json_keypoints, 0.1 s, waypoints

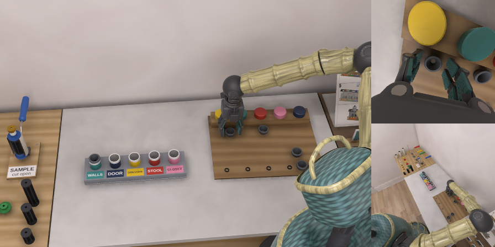R 748 -275 44, 0 0 -100, -51 -86 0, 58. Base. Camera -207 633 1551, 54 -39 -75, -59 -81 0
{"arm": {"points": [747.8, -275.7, 163.5, 767.5, -242.1, 43.6, 727.9, -308.8, 43.5]}, "base": [0.0, 0.0, 0.000]}

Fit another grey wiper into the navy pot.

{"arm": {"points": [746.9, -275.9, 162.8, 767.2, -242.1, 43.0, 727.2, -308.5, 42.6]}, "base": [0.5, 0.0, 0.001]}
